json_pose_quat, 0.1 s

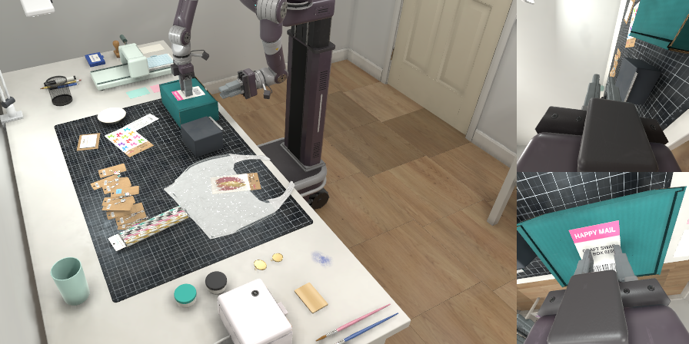R 474 82 97, -1 0 -100, 0 -100 0, 40. L 398 274 163, 99 -1 -11, -11 1 -99, 14. Base. Camera 970 1636 1011, -36 -68 -64, -88 47 0
{"right": {"position": [0.474, 0.082, 0.097], "rotation": [0.000, 1.000, 0.000, -0.004], "gripper": 0.040}, "left": {"position": [0.398, 0.274, 0.163], "rotation": [0.472, -0.522, 0.530, -0.473], "gripper": 0.014}, "base": [0.000, 0.000, 0.000]}

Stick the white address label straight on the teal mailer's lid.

{"right": {"position": [0.471, 0.082, 0.108], "rotation": [0.001, 1.000, 0.000, -0.007]}, "left": {"position": [0.399, 0.274, 0.163], "rotation": [0.472, -0.523, 0.530, -0.473]}}
